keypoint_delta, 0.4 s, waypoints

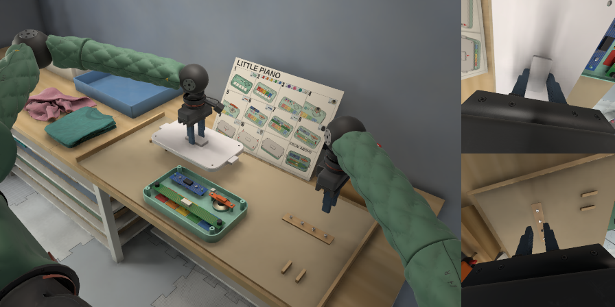R 256 672 702, 0 100 0, -63 0 -78, 22. L -104 702 1043, 0 100 0, -62 0 -78, 35. Camera 802, 1 59 81, 100 -1 0

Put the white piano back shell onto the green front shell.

R501501500499499500499499500 L505491344506499507493500491
